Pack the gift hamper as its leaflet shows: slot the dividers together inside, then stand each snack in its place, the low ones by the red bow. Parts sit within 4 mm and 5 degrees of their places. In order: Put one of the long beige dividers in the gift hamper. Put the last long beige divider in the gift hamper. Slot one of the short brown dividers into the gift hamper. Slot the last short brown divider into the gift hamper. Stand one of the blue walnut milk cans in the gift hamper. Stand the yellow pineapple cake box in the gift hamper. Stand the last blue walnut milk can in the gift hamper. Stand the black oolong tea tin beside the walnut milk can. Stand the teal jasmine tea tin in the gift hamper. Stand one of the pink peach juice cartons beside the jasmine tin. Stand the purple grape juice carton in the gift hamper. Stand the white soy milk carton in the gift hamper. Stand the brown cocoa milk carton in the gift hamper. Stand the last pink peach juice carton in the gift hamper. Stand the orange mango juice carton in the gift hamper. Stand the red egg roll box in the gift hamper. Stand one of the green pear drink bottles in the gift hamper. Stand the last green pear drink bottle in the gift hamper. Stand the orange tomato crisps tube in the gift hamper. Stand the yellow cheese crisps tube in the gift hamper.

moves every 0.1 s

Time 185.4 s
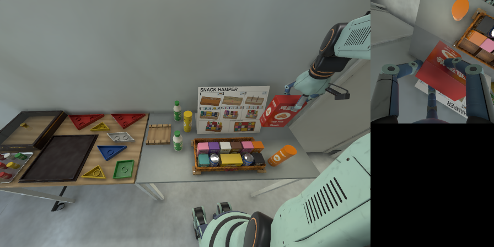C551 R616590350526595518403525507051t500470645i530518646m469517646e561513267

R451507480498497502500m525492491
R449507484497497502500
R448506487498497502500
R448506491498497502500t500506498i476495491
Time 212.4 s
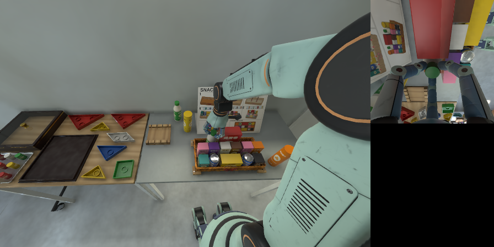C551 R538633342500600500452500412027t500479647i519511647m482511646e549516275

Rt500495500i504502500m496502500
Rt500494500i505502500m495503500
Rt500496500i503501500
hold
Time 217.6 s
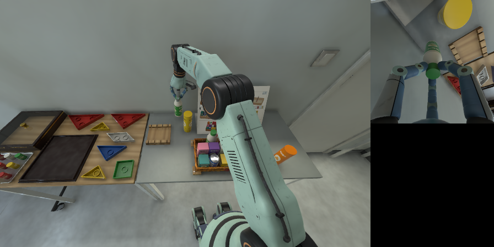C551 R492619398491599505412494453024t500481646i518511646m482511646e528554315

R517449490500503500500t500514493i482489490m517491491
R516452490500503500500t500515493i481488490m517490491
R516451490500502500500
R520453488499503500500
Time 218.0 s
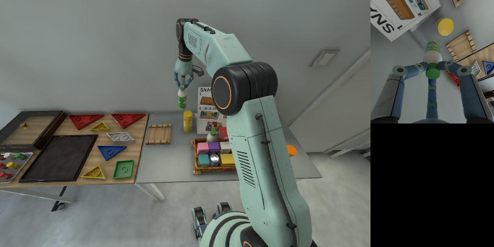C551 R499597394491599506410494457024t500482646i518510646m482510646e533543309

R525458485499504500500
R531467481500504500500
R538477477500505499500
R543487474499506499500
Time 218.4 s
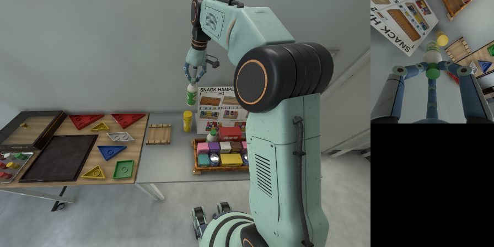C551 R514585385491599507407494464024t500482646i518510646m482510646e540531299

R545493473499506500500
R545497473500506500500
R544498473500507499500
R545498472499507499500
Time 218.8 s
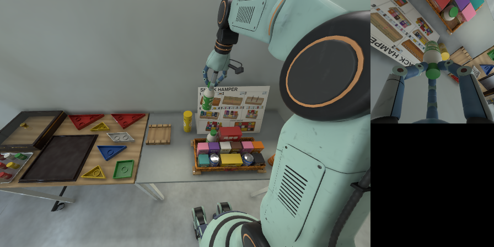C551 R534584373492599508404494473024t500482646i518510646m482510646e549520284

R545498472499506499500
R545498473499506499500
R545498473499507499500
R545498473500507499500
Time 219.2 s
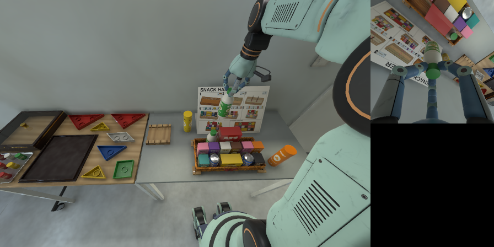C551 R554584361493599508402494483024t500482646i518510646m482510646e554514272

R545498473500506499500
R544498473499506500500
R545498473499507500500
R541506475500506499500
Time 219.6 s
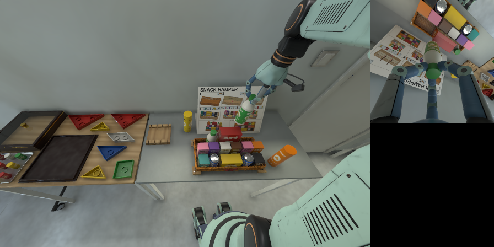C551 R574584349493599509400494493024t500482646i518510646m482510646e555511262

R535518479500505499500
R523532486499503499500
R510543495
R502549499
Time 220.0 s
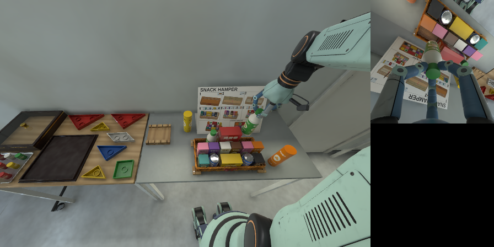C551 R582600344494599508400494497024t500482646i518510646m482510646e556511262

R500548500
R500540500
R500528500
R500516500i481489489m518491490
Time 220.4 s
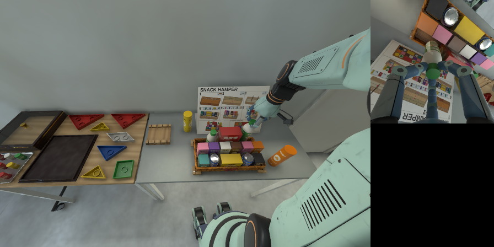C551 R582616344494599508400494497024t500482646i518510646m482510646e558513268

R499507499
hold
R500499500
hold
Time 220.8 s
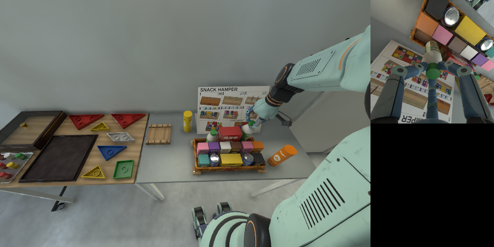C551 R582617344494599508400495497024t500482646i518511646m482511646e558513268

hold
hold
R499501498499501500500
R499502497498501500500
R500503497
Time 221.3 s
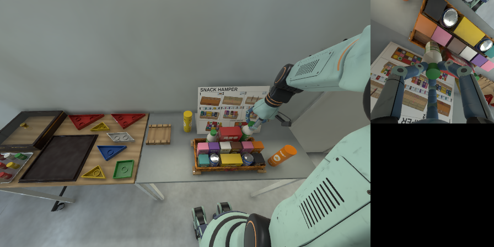C551 R582618343494600507400495498024t500482646i518511646m482511646e558513269

R501504497
R501506498
R500507500
R500507501
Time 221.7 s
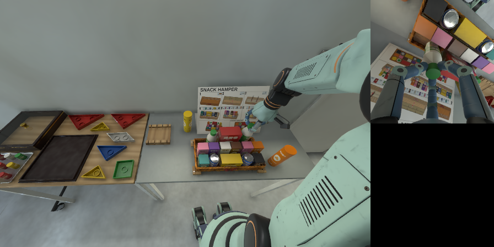C551 R582621343494600507400495498024t500482646i518511646m482511646e559513270

R500506501
R500507501
R500509500
R499514500
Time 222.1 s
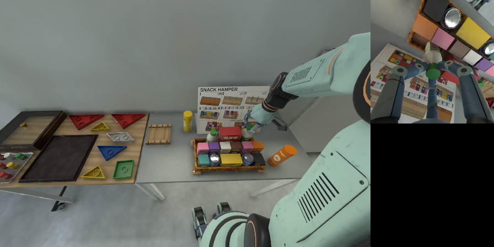C551 R582625343494600507400495498024t500482646i518511646m482511646e560514272

R499517500
R499516500
R500513499500500500500
R500509499
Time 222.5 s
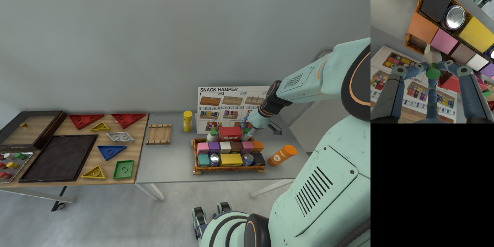C551 R582632343494600506400494498024t500482646i518511646m482511646e561516276

R500505500
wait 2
Rt500511495i485491492m514493493
Rt500504499i495497498m505497498
R500500500t500499500i501501500m499500500
Rt500497500i503502500m497502500
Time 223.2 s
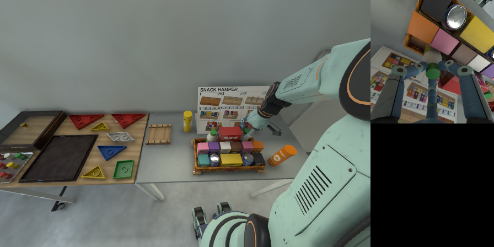C551 R582633343494600506400495498027t500480647i519511647m481511646e561516277

Rt500495500i504502500m496502500
Rt500481500i515508500m485509500
Ri513507500m485508500
Rt500488500m491505501
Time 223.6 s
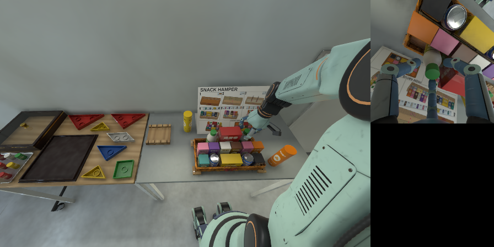C551 R582633343494600506400494498057t500463647i531518647m468519646e561516277

hold
hold
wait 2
R501487499
R505475497
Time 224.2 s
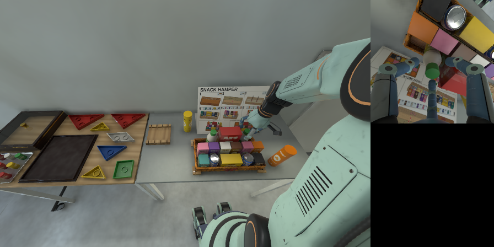C551 R582631343494600506400494498061t500461647i533519647m467519647e561516275

R520477489499500499500
R536486481498501499500
R546493476498502498500
R547499474498502498500
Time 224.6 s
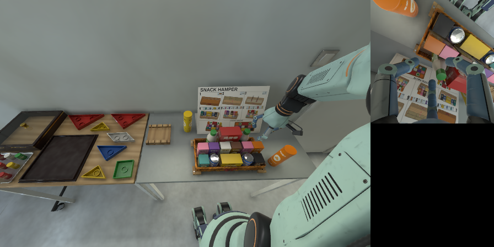C551 R596624336496600505400496499061t500461647i533519647m467519647e562514270

R547502474497502498500
R548502474497501497500
R547502474498501497500
R542503476498502498500
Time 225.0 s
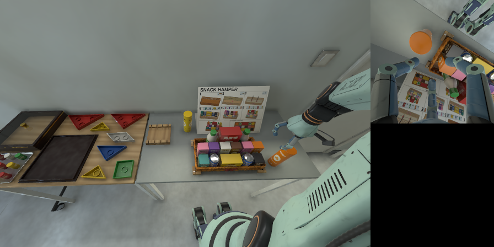C551 R617624324498600502400498501061t500461647i533519647m467519647e568514271

R530508483
R517512492499501498500
R507510497
R502504499499500499500
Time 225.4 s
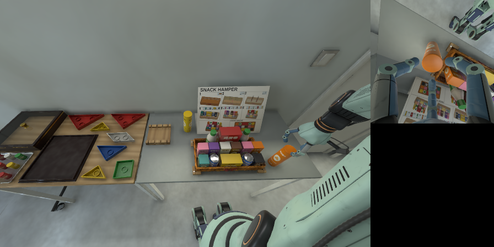C551 R626628319500600501400500503061t500461647i533519647m467519647e572516272

hold
hold
hold
R500509500
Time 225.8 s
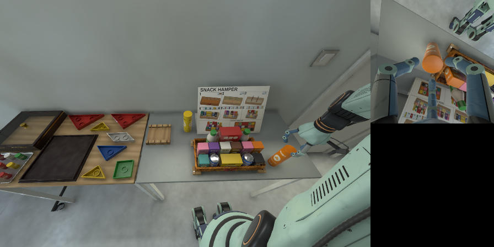C551 R626628319500600500400500503061t500461647i533519647m467519647e572516273

R499518500
R499521500
R500518500
R500511500
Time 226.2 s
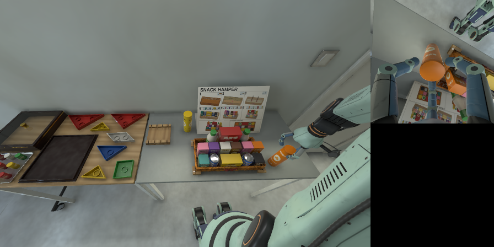C551 R626636319500600500400500503061t500461647i533519647m467519647e575518276

hold
hold
hold
Rt500506500i496498500m505497500
hold
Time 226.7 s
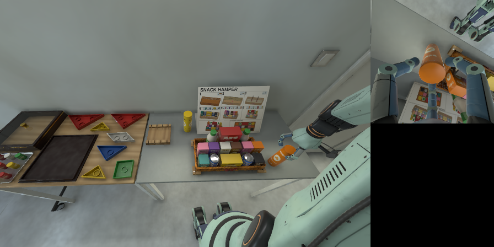C551 R626637319500600500400500503059t500463647i533519647m468518647e576518276

Rt500506500i496498500m505497500
Rt500506500i496498500m505497500
Rt500506500i496498500m505497500
Rt500501500i496497500m501499500
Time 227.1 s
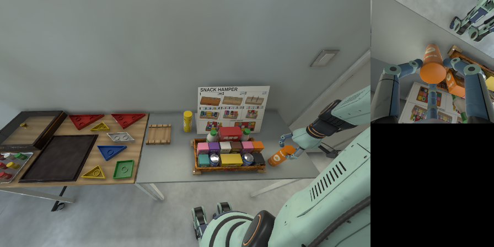C551 R626637319500600500400500503047t500470647i529517647m473516648e576518276

Rt500505498i494496498m507496497
Rt500510496i488493495m514492494
Rt500515494i483490493m519490492
hold
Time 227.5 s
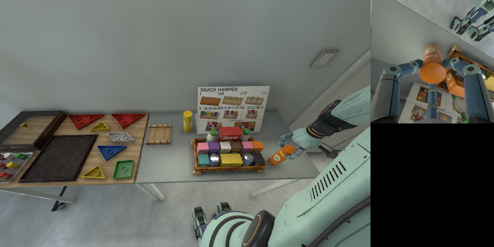C551 R626637319500600500400500503044t500471646i528516646m474515647e576518276

R499493500m517490493
R497481500500499500500
R492468502500498500500
R484459504500496500500
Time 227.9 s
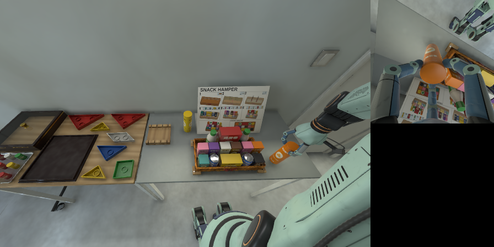C551 R623627320501600500400501501044t500471646i528516646m475515647e572516273

R479454505500495500500
R478454505500495501500
R476454506500494501500
R473456506499493501500
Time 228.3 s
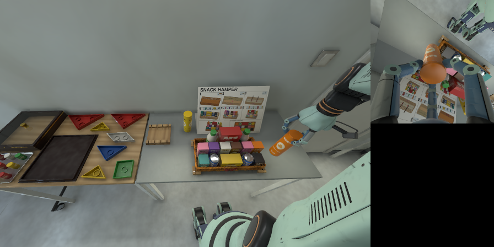C551 R613607322500600501400501492044t500471646i528516646m475515647e561511263

R468462508499492501500
R460472510500491501500
R455479511500490501500
R453481511500489501500
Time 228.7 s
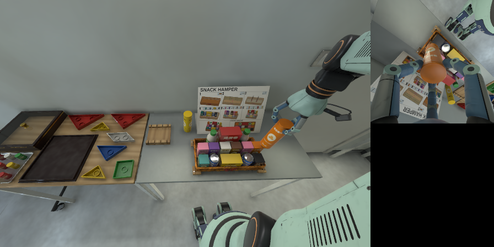C551 R595595326500600500402501478044t500471646i528516646m474514646e554509255

R453482511500489501500
R453482511500489501500
R452486512500489501500
R452492512500489501500
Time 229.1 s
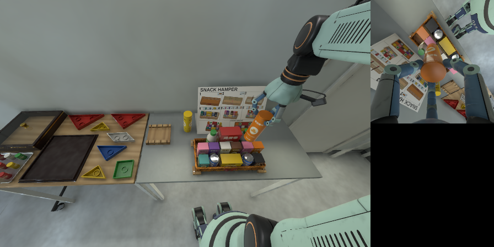C551 R574588331501600500408501462044t500471646i528516646m474513646e552509249

R451497512500488501500t500512496m518493493
R450499512500488502500
R449500512500488502500
R450501512500488501500
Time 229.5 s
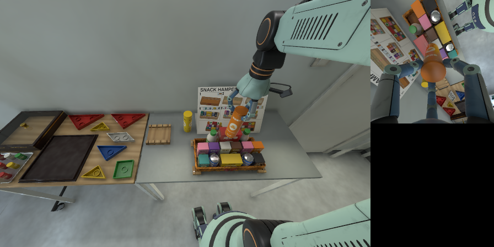C551 R553587335500600500416500446044t500471646i528516646m474514646e553509250

R449502512500488501500
R450503512500489502500
R452508512500489502500
R455516511500489501500
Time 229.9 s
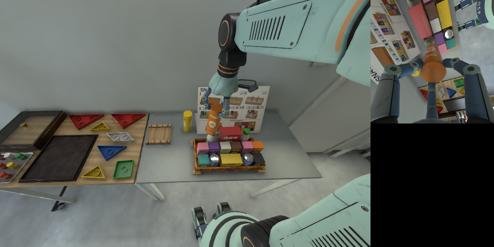C551 R532589340500600500426500432044t500471646i528516646m474514646e552510257

R466528508500492501500
R478543505501495501500i482491493m518494493
R489550503
R495549501500499501500
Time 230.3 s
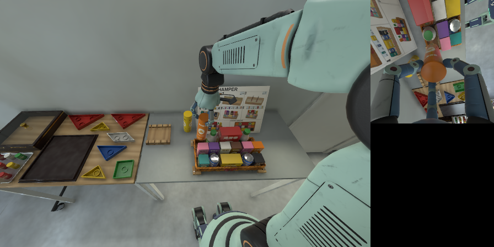C551 R523608342500600500431500428044t500472646i528516646m475514646e549512265

R498542500
R500530500
R500518500
R500508500
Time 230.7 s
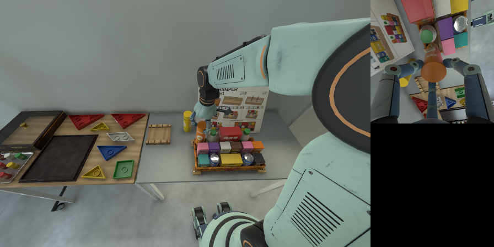C551 R523619342499600499431499427044t500472646i528516646m475514646e547514271

R500502500
hold
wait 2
R503501499m519494493
R506502499
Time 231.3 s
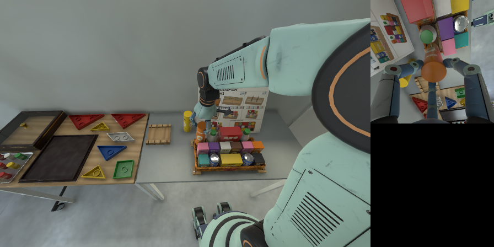C551 R523620342499600500431499427044t500472646i528517646m475515646e547514271

R505501499
R502500499499500500500
R501503499
R500507499
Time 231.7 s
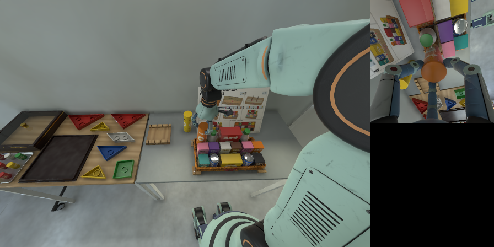C551 R525621341499600499431499428044t500472646i529517646m475515646e548514271

R500508500
R501507502
R501508502
R500510500
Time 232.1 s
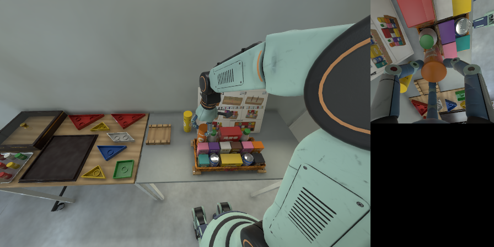C551 R525624342499600499431499428044t500472646i529517646m475515646e547515273

R500514500
R500517500
R500517499
R500514499t500510497i481491492m518494493
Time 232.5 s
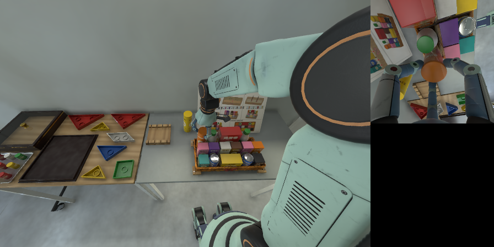C551 R525631342499600499431499428044t500472646i529517646m475515646e546517277

R500509500
R500506500
hold
hold
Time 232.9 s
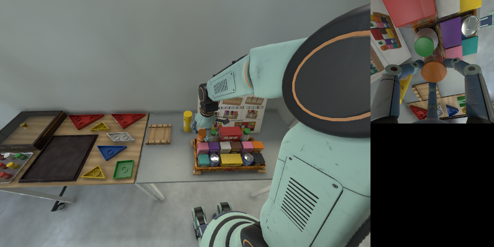C551 R525634342499600499431499428044t500472646i529517646m475515646e546517278

hold
Rt500505498i490495497m509497497
Rt500501500i499500500m501500500
Rt500498500i502501500m498501500
Rt500496500i503502500m497502500
Rt500491500i506503500m493504500
Rt500491500i506503500m493504500
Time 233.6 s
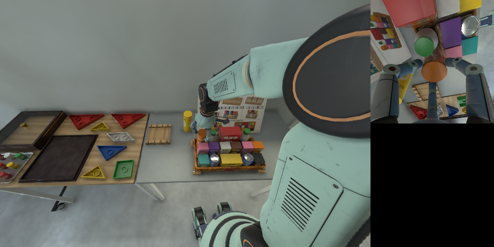C551 R525634342499600499431499428053t500467646i533519647m471517647e546517278

Rt500494500i503501500m495502500
Rt500498500i498499500
hold
Ri498499500
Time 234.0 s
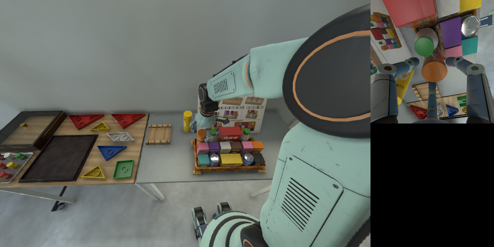C551 R525634342499600499431499428061t500461646i534519647m466519647e546517278

hold
hold
R500490500
R499480502
R492477514
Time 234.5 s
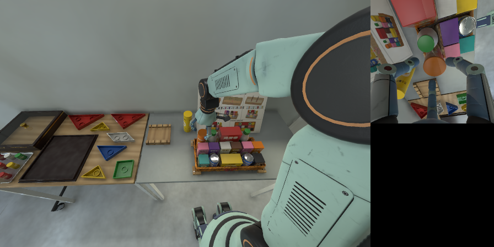C551 R524628343499600499431499428061t500461646i534519647m466519647e546516276

R485480527500501500500
R480488536500502500500
R478495540
R478500541501502500500
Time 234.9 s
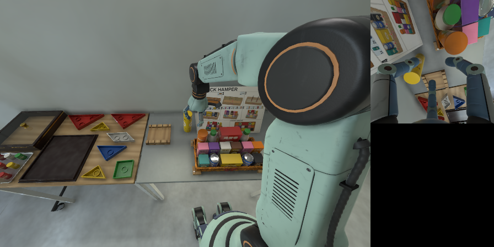C551 R515623359499600499430499429061t500461646i534519647m466519647e542521285

R478501541
R479502538501502501500
R481505533
R488510522501501500500
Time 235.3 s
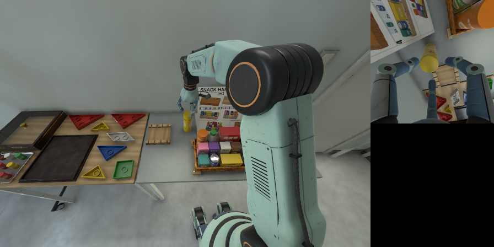C551 R507625374499600499428499431061t500461646i534519647m466519647e536531298

R495513511
R498509504
hold
hold
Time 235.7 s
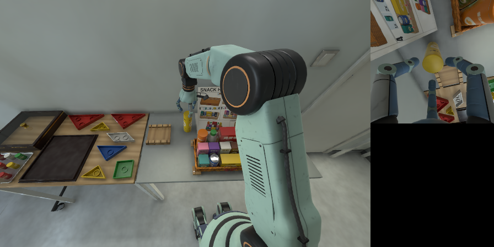C551 R506628376499600500428500431061t500461646i534519647m466519647e535535301

hold
R500510499
R501519499
R501521499
